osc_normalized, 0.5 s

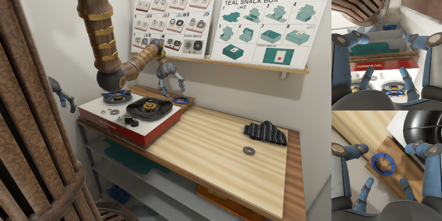R 628 -399 979, 2 -37 -93, 54 79 -30, 123, tips 0 -71 179, 71 0 179, 0 72 179, -72 0 179. L 268 139 983, 12 -8 -99, -22 97 -10, 120, tips 0 70 179, 69 0 179, 0 -69 179, -69 0 179. Base. Camera -374 -473 1362, 88 11 -47, 12 -99 -1

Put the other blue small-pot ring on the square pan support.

[0.059, -0.491, -0.180, -0.090, 0.040, 0.069, -0.26, 0.000, 0.000, 0.000, 0.000, 0.000, 0.000, 0.000, 0.000, 0.000, 0.000, 0.000, 0.000, 0.000, -0.002, 0.000, 0.000, 0.000, 0.000, -0.23, 0.000, 0.000, 0.000, 0.000, 0.000, 0.000, 0.000, 0.000, 0.000, 0.000, 0.000, 0.000, 0.000, 0.000, 0.000]
